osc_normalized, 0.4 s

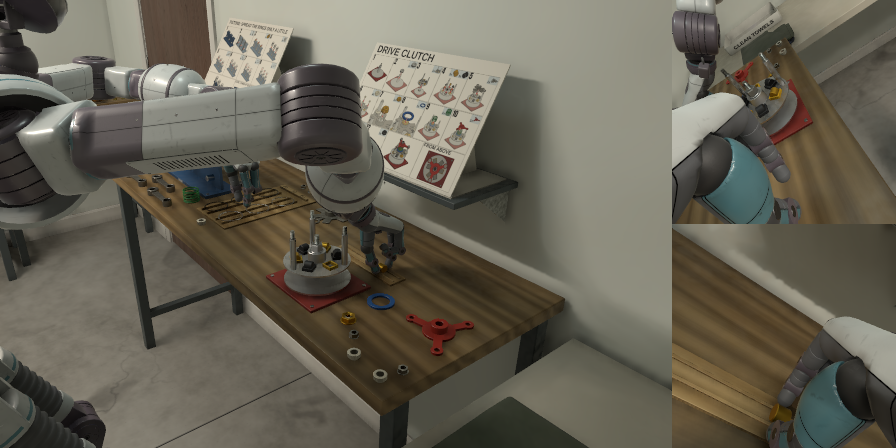R 751 -280 28, 5 -1 -100, 100 -5 5, 7, tips 21 39 153, 23 79 155, 9 54 93. L 560 50 137, 0 1 -100, -6 100 1, 8, tips 21 -38 153, 23 -79 155, 9 -54 93. Base. Camera -63 -1185 702, 54 73 -42, 80 -60 0

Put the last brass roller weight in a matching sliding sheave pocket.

[0.001, -0.005, 0.009, 0.000, 0.000, 0.000, 0.91, -0.005, 0.024, -0.003, -0.001, -0.018, -0.004, 0.000, 0.000, 0.000, 0.000, 0.000, 0.000, 0.000, 0.000, 0.000, 0.85, 0.000, 0.000, 0.000, 0.000, 0.000, 0.000, 0.000, 0.000, 0.000, 0.000, 0.000, 0.000]
